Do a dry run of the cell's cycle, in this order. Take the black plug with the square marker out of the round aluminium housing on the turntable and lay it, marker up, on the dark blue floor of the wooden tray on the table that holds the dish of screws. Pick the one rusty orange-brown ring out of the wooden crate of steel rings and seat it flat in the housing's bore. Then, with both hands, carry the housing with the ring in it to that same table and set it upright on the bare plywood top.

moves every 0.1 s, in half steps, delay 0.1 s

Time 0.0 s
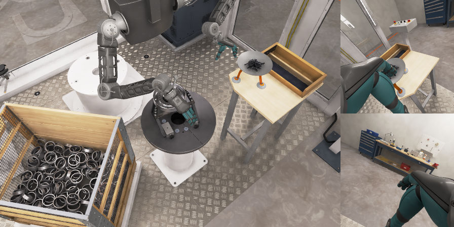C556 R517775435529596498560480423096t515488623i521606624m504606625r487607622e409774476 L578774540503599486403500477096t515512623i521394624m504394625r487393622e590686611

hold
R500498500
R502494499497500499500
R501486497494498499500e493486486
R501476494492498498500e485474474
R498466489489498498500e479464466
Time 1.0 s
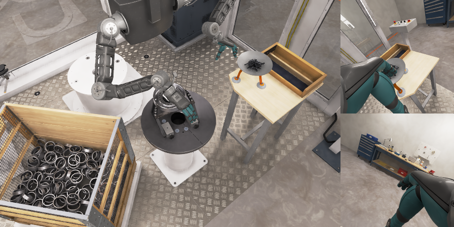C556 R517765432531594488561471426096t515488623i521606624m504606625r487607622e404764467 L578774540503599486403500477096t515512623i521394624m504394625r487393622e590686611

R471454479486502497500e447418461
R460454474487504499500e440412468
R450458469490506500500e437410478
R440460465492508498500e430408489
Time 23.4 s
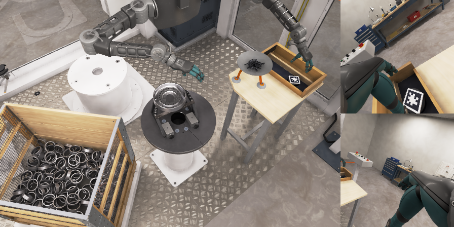C556 R525751481546589500577461450096t515488623i521606624m504606625r487607622e394716508 L706814556500600500436500577096t515513623i524394624m506393625r490460566e637732639

hold
hold
L486480490497496502500
L471458479492492506500
L457436469488488508500
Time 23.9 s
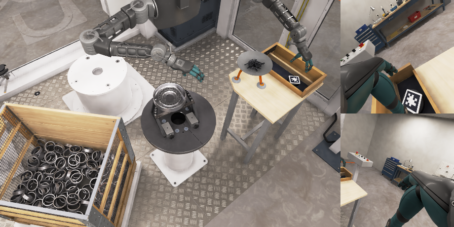C556 R525751481546589500577461450096t515488623i521606624m504606625r487607622e395716508 L704811554499600498435500576096t515513623i524394624m506393625r490460566e637732639

L448424465486486512500e503462529
L443416462485486513500e502462528
L443416462485484513500e500472524
L441418463486484512500e497482524
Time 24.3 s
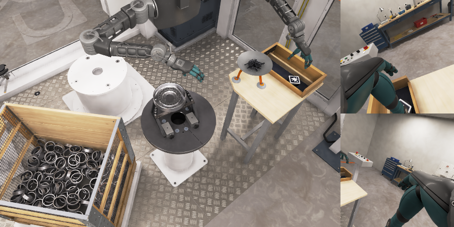C556 R525751481546589500577461450096t515488623i521606624m504606625r487607622e395716508 L693795546492599488427502568096t515513623i524394624m506393625r490460566e637725646

L441418463486484515500
L443418462486484515500
L441416460485484513500
L441418460486484512500
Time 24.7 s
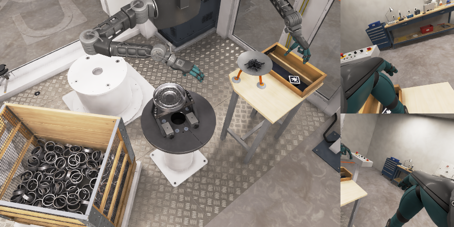C556 R525751481546589500577461450096t515488623i521606624m504606625r487607622e395716508 L680777538485596476419502559096t515513623i524394624m506393625r490460566e637721649

L443418462486486512500
L441418460485486513500
L441418463485484513500
L440420461486484515500
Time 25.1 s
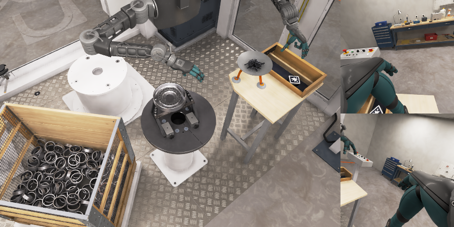C556 R525751481546589500577461450096t515488623i521606624m504606625r487607622e395716508 L666758528480590462412500547096t515513623i524394624m506393625r490460566e637719649

L441420460486484512500
L443420462486486512500e506484474
L446426467486486512500e505486475
L459442475490490510500
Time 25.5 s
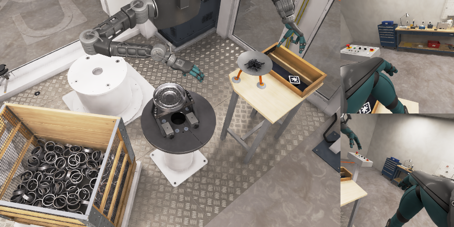C556 R525751481546589500577461450096t515488623i521606624m504606625r487607622e395716508 L655743521478585452408497538096t515513623i524394624m506393625r490460566e638717645

L470462481493492507500
L486478490
hold
L500500500
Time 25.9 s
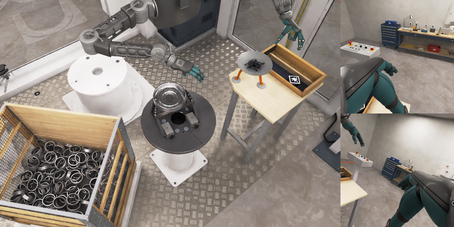C556 R525751481546589500577461450096t515488623i521606624m504606625r487607622e395716508 L650735517477582447406495534096t515513623i524394624m506393625r490460566e639716641

hold
B500499500
B500496499
B501491498
B502484496
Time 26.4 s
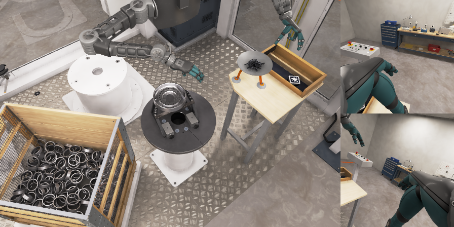C556 R524751480546589500577461450096t515488623i521606624m504606625r487607622e394716508 L649735517477582448406495534096t515513623i524394624m506393625r490460566e638716640

B502477494
B503471492
B505465490
B506459488
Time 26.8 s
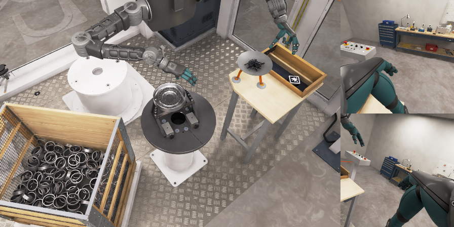C556 R513751474546589499576461448096t515488623i521606624m504606625r487607622e385716504 L639735508475582448407495536096t515513623i524394624m506393625r490460566e632716633

B506453487
B507448486
B509443485
B511439484
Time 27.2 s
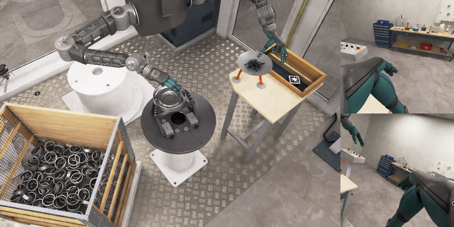C556 R489751458546589497574461445096t515488623i521606624m504606625r487607622e360716494 L616735487473582449408495540096t515513623i524394624m506393625r490460566e613716610

B512436482
B513433481
B514431481
B515429481
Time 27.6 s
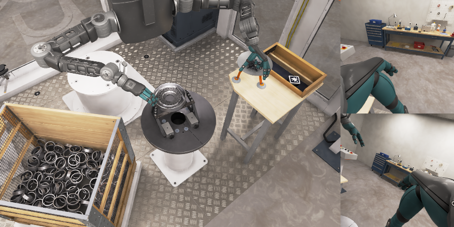C556 R463751442545589495571461442096t515488623i521606624m504606625r487607622e340716486 L592735465471582451410495544096t515513623i524394624m506393625r490460566e597716592

B517428480
B519427479
B520427479
B520428480
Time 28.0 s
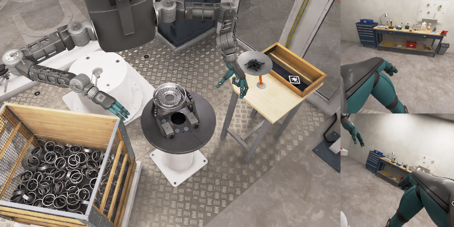C556 R431751423545589492567460438096t515488623i521606624m504606625r487607622e311716474 L560735437468582452413495549096t515513623i524394624m506393625r490460566e573716564

B521429480
B522432481
B522434481
B522437482
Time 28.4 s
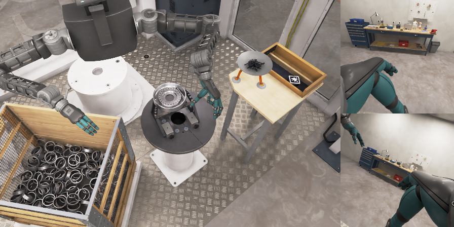C556 R399751404545589490564460434096t515488623i521606624m504606625r487607622e281716462 L529735411465582454416495554096t515513623i524394624m506393625r490460566e549716537

B522441483
B521445484
B519450485
B518455487
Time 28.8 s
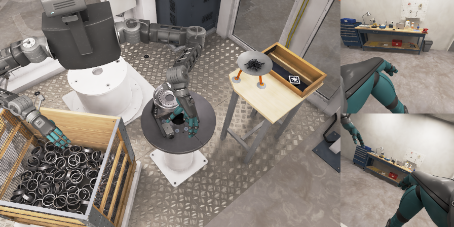C556 R371751388544589488560460431096t515488623i521606624m504606625r487607622e256716452 L502735389463582456419495558096t515513623i524394624m506393625r490460566e527716513

B517460488
B515465490
B513470491
B511476493
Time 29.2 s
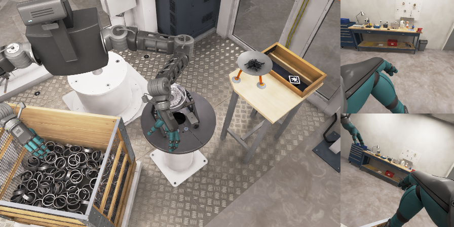C556 R353751378543589486558461429096t515488623i521606624m504606625r487607622e239716445 L483735374462582457421495561096t515513623i524394624m506393625r490460566e512716497

B508483494
B505489497
hold
hold
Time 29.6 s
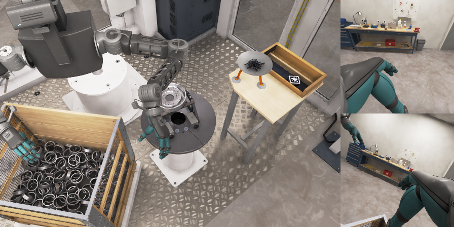C556 R345751374543589486557461428096t515488623i521606624m504606625r487607622e231716442 L476735368461582458422495562096t515513623i524394624m506393625r490460566e505716489

hold
hold
hold
hold
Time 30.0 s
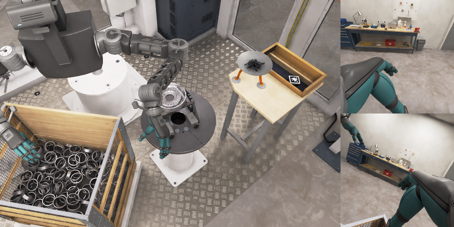C556 R346751374543589486557461428096t515488623i521606624m504606625r487607622e231716442 L476735368461582458422495562096t515513623i524394624m506393625r490460566e505716489

hold
R500502500 L500502500
R500508500e500508500 L500508500e500508500
R500518500e500518500 L500518500e500518500
R500528500e500530500 L500528500e500530500
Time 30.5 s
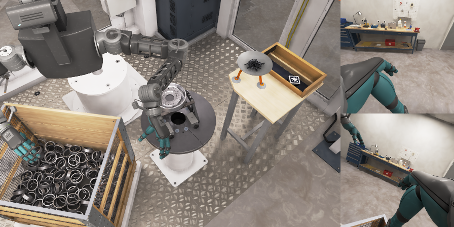C556 R346752374543589486557461428096t515488623i521606624m504606625r487607622e231718442 L476737368461582458422495562096t515513623i524394624m506393625r490460566e505718489

R500538500e500538500 L500538500e500538500
R500548500e500542500 L500546500e501542502
R500556500e500546500 L500554500e499546503
R500546500e500542500 L500546500e501542502
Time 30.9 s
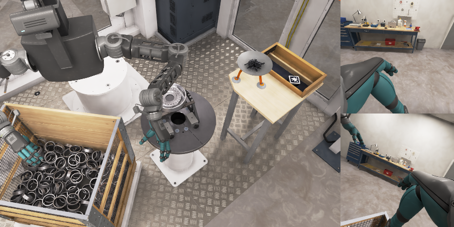C556 R346760374543589486557461428096t515488623i521606624m504606625r487607622e231724442 L476744368461582458422495562096t515513623i524394624m506393625r490460566e505724489

R500540500e500540500 L500542500e500540500
R500538500e500540500 L500538500e500542500
R500544500e500544500 L500544500e500544500
R500544500e500544500 L498544501e500544500
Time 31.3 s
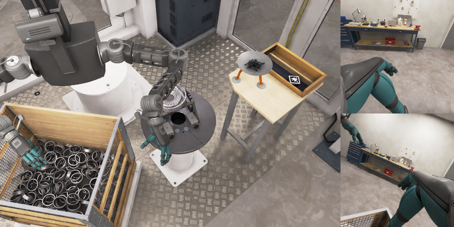C556 R346769374543589486557461428096t515488623i521606624m504606625r487607622e231733442 L476753368461582458422495562096t515513623i524394624m506393625r490460566e505733489

R500542500e500542500 L500542500e500542500
R500542500e500542500 L500542500e500540500
R500540500e500542500 L500540500e500542500
R500542500e500542500 L500542500e500544500
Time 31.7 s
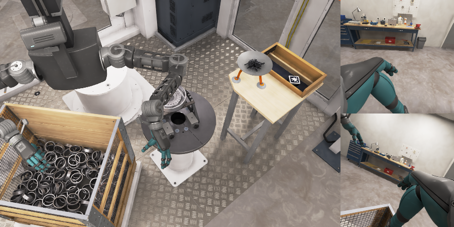C556 R346778374543589486557461428096t515488623i521606624m504606625r487607622e231742442 L476763368461582458422495562096t515513623i524394624m506393625r490460566e505742489

R500540500e500542500 L500540500e500542500
R500542500e500542500 L500542500e500542500
R500542500e500542500 L500542500e500542500
R500540500e500542500 L500542500e500542500
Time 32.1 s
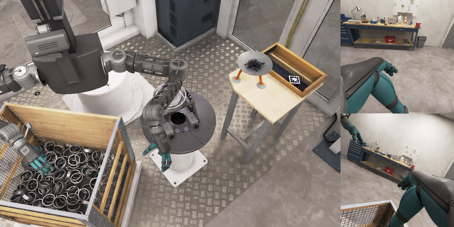C556 R346787374543589486557461428096t515488623i521606624m504606625r487607622e231751442 L476771368461582458422495562096t515513623i524394624m506393625r490460566e505751489

R500542500e500542500 L500542500e500542500
R500542500e500542500 L500542500e500542500
R500542500e500542500 L500542500e500542500
R500542500e500542500 L500540500e500542500
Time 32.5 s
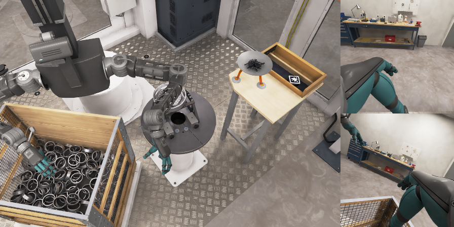C556 R346796374543589486557461428096t515488623i521606624m504606625r487607622e231760442 L476780368461582458422495562096t515513623i524394624m506393625r490460566e505760489

R500540500e500540500 L500538500e500540500
R500532500e500538500 L500534500e499538498
R500522500e500534500 L500524500e501532497
R500512500 L500512500e500520500
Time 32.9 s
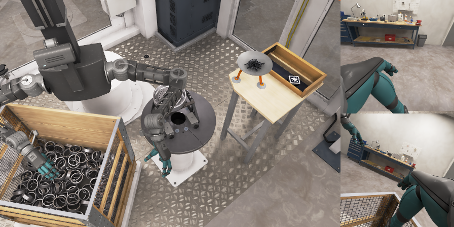C556 R346804374543589486557461428096t515488623i521606624m504606625r487607622e231768442 L476788368461582458422495562096t515513623i524394624m506393625r490460566e505769489

R500504500
hold
hold
hold
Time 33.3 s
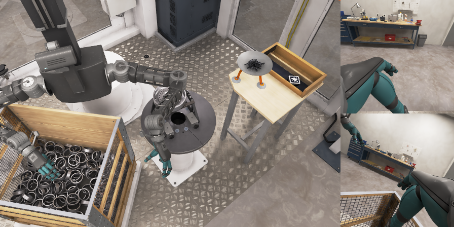C556 R346806374543589486557461428096t515488623i521606624m504606625r487607622e231770442 L476790368461582458422495562096t515513623i524394624m506393625r490460566e505771489

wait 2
Ri501500500r500489501
Ri502500500m501500500r500458494
Rm502500500r502436467
Ri502500500m502500500r503448447
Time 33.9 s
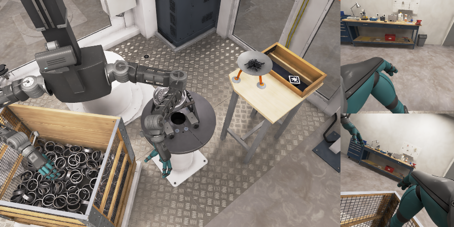C556 R346806374543589486557461428096t515488623i522605624m504606625r487591622e231770442 L476790368461582458422495562096t515513623i524394624m506393625r490460566e505771489

Rr502477457
Rr501496478
Rr500499493
Rr500500495
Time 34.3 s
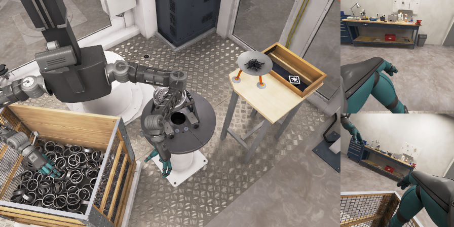C556 R346806374543589486557461428096t515488623i524605624m506606625r490540572e231770442 L476790368461582458422495562096t515513623i524394624m506393625r490460566e505771489

R502516506501500502500r500501496
R506540515502502503500
R510568529503502505500
R513588537506502508500
